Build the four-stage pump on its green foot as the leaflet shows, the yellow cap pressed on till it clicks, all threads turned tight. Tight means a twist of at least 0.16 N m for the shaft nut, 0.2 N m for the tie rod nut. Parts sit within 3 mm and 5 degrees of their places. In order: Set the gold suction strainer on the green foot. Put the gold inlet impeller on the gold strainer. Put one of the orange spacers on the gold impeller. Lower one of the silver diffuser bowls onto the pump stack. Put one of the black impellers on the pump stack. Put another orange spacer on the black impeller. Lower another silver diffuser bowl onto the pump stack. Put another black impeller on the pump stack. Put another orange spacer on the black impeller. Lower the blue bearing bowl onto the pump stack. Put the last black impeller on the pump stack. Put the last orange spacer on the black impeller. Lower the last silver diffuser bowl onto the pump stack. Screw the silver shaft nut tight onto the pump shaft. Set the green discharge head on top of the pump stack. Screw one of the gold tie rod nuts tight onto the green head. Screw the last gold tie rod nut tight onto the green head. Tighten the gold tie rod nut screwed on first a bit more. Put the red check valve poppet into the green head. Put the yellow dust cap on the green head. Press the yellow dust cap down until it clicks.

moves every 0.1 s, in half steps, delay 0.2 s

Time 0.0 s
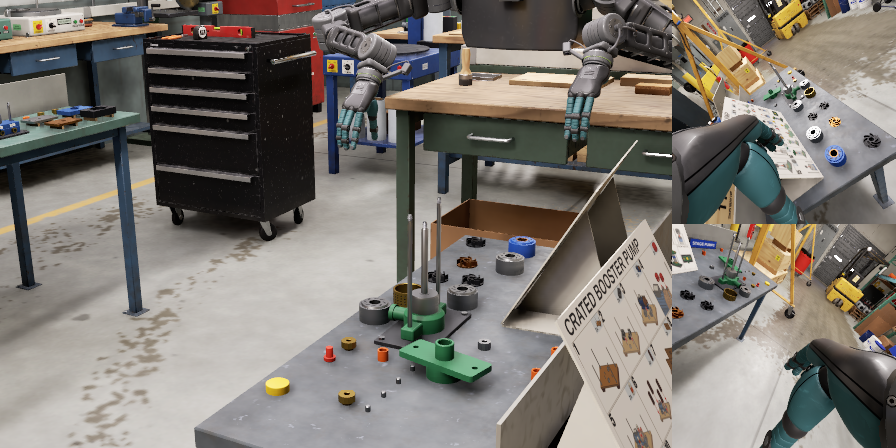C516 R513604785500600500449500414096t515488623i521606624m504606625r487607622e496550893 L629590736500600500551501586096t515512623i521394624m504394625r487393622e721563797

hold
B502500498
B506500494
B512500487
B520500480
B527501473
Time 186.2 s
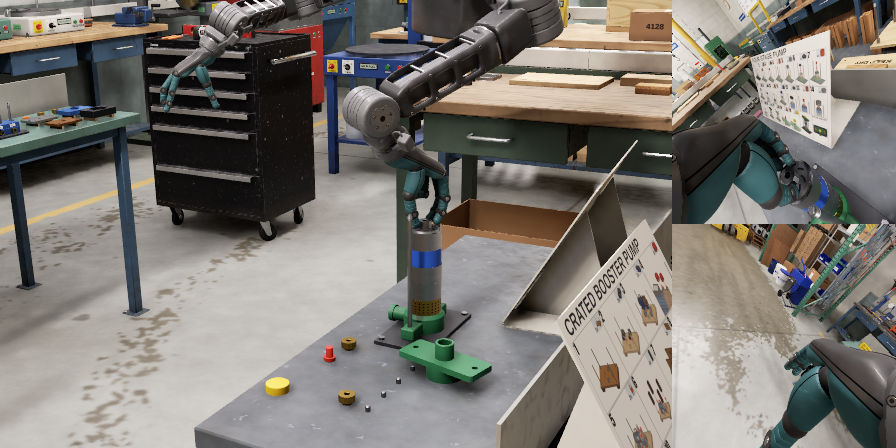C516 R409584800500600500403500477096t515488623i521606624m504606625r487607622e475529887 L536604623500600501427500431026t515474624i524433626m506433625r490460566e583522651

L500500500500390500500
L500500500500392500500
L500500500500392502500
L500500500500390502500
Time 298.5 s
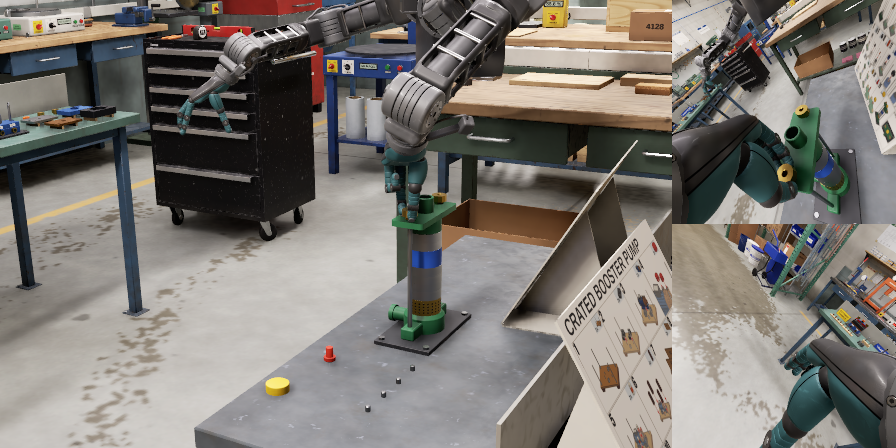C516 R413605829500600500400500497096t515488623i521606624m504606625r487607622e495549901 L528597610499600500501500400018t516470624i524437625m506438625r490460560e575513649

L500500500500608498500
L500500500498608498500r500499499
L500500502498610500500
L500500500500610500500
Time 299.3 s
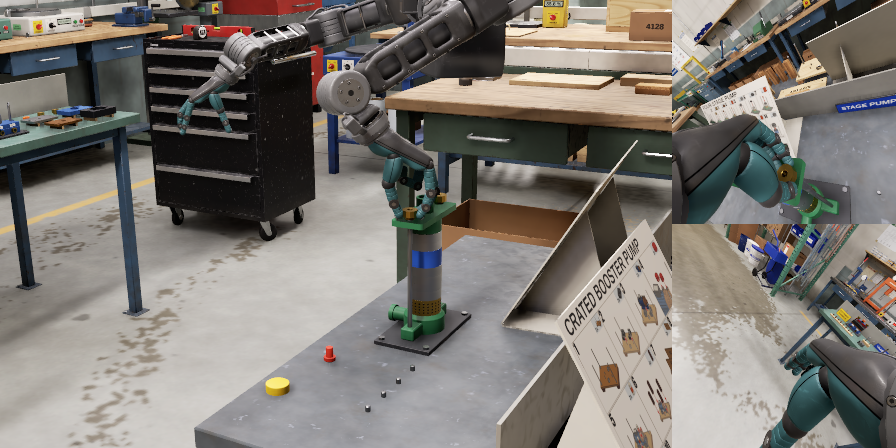C516 R413605830500600500400500497096t515488623i521606624m504606625r487607622e495549901 L528597610500600500400500497018t515470624i524437625m506438625r490458556e573512649

L502500500500610500500e549448529
L502500500500608500500
L500498500500608500500
L502500500500610500500
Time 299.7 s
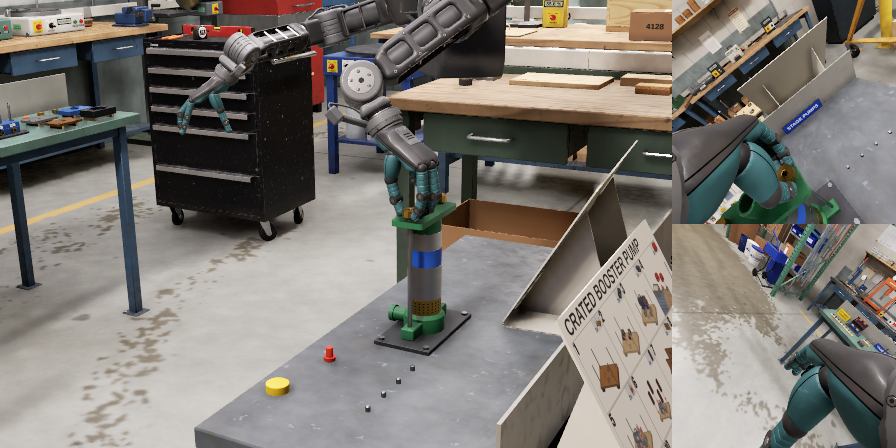C516 R413605830500600500400500497096t515488623i521606624m504606625r487607622e495549901 L529597610500600500426500568018t515470624i524437625m506438625r490457556e581502653

L502500500500610500500e551454546
L502500500500608500500
L502500500502600502500
L502498500502566502500
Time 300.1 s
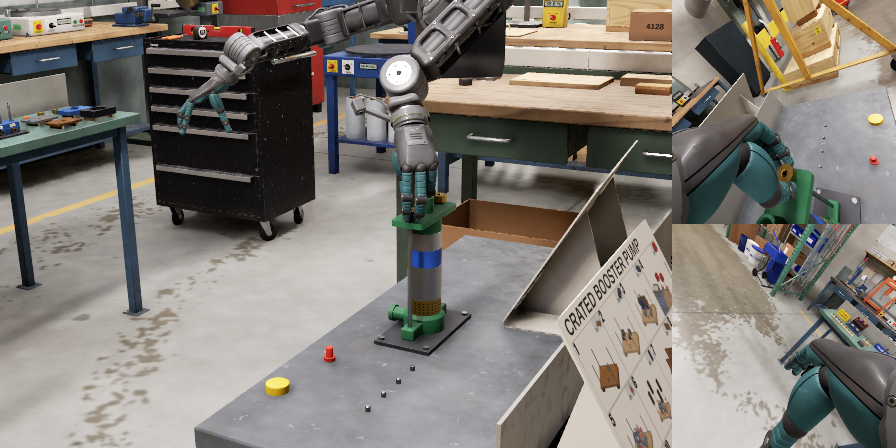C516 R413605829500600500400500497096t515488623i521606624m504606625r487607622e495549901 L529597610500600500495500600018t515470624i524437626m506437625r490457556e591491661

hold
L500500498500504500500
hold
hold
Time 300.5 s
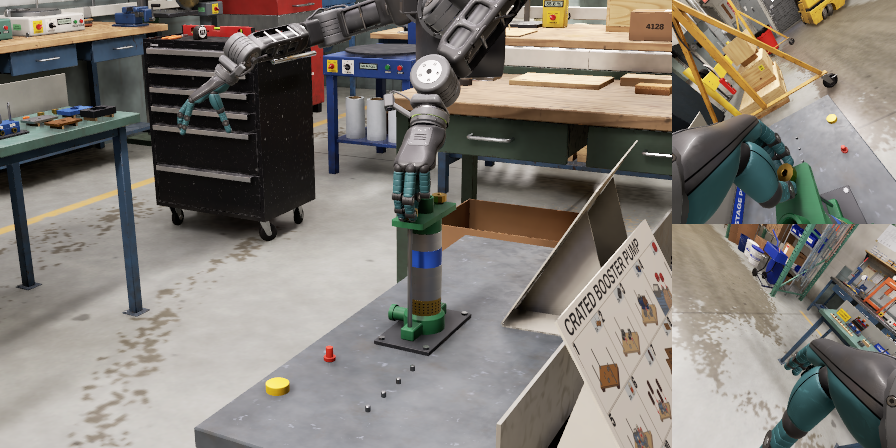C516 R413605829500600500400500497096t515488623i521606624m504606625r487607622e495549901 L529597611500600500534500594018t515469624i524437626m506437626r490457556e595487666

L500500500500494500500t500490498i499507498m500506498
L500500500500484500500t500496499i500502499m500502499
L498500500500450500500t500501500i500499500m500499500
L498500500502412502500t500503500i500496500m500497500
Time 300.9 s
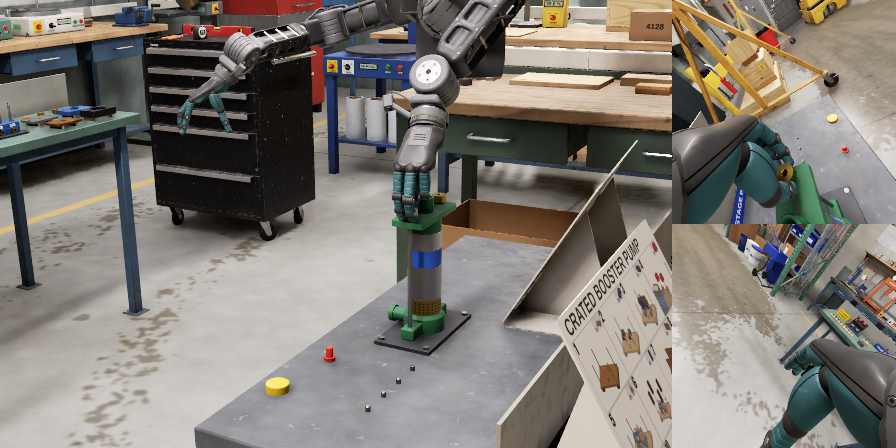C516 R413605829500600500400500497096t515488623i521606624m504606625r487607622e495549901 L529597610500600500532500595018t515470624i524437626m506437626r490457556e595487666

L500500498500390502500t501504500i500495500m500495500e466544458
L500500498500384500500
L500500500500384498500i500497500m500497500r500500501
L500500500500384498500m500499500r500502505e446560456
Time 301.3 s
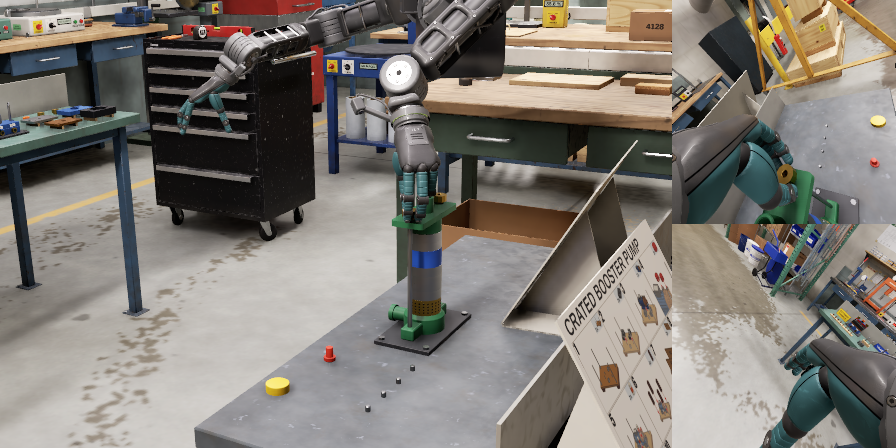C516 R413605829500600500400500497096t515488623i521606624m504606625r487607622e495549901 L529597610499600500472500596026t515474624i525432626m506432626r490457556e591492661

L500500500500384498500i499499500r500503506
L498500500500384500500i499500500r500502506
L498500500500386500500r500500505
L500500500500386500500
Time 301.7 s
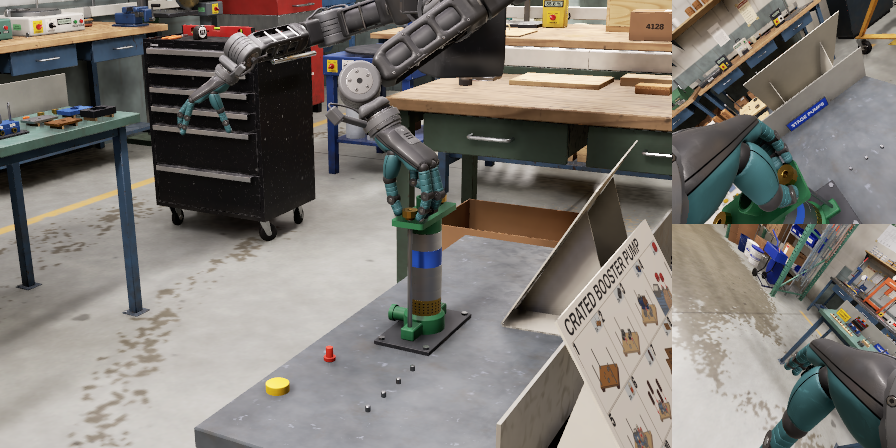C516 R413605830500600500400500497096t515488623i521606624m504606625r487607622e495549901 L529597610499600500411500545029t515475624i524430626m506431626r490460561e581503653

L500502498502386500500r500500503
L500500498500386500500
L500500500500386500500e485530493
L500500500500386500500
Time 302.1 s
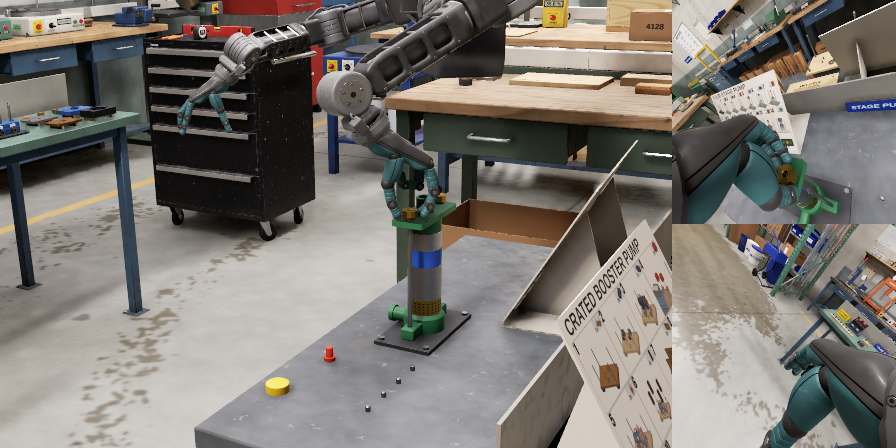C516 R413605830500600500400500497096t515488623i521606624m504606625r487607622e495549901 L528597610499600500406499467029t515475624i524430626m506431626r490460566e572513649

L502500500502386500500
L502502502500386500500t500501500m500498500
L502500500500386500500
L500500498500386500500e546478514
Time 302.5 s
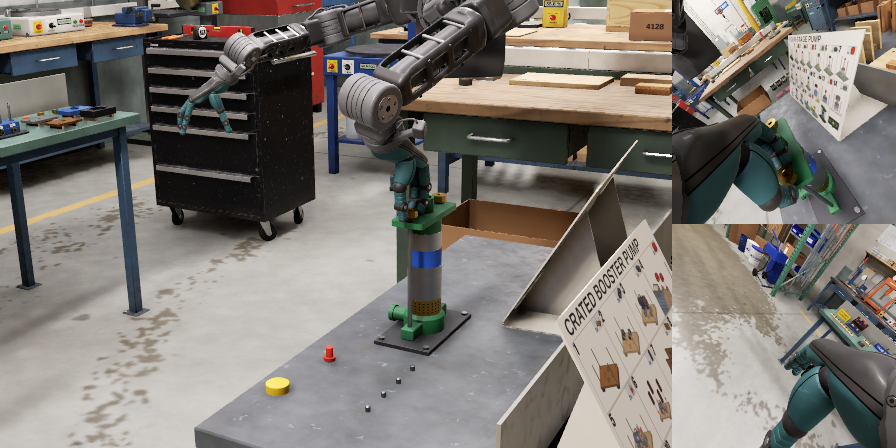C516 R413605829500600500400500497096t515488623i521606624m504606625r487607622e495549901 L528597610500600500459500409029t515475624i524430626m506431626r490460566e570517648

L502500498500386500500
L502500502500386502500
L502500502500386502500
L502500502500386502500
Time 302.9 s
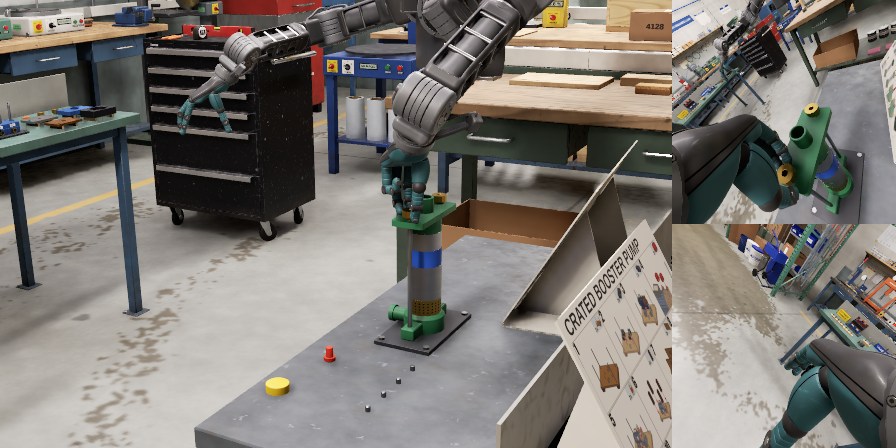C516 R413605829500600500400500497096t515488623i521606624m504606625r487607622e495549901 L529597610501600500537500407030t515476624i524430626m506430625r490460566e578512650

L502500502500386502500
L502500502500394500500e556450545
L502500502500430500500
L500500502500472502500
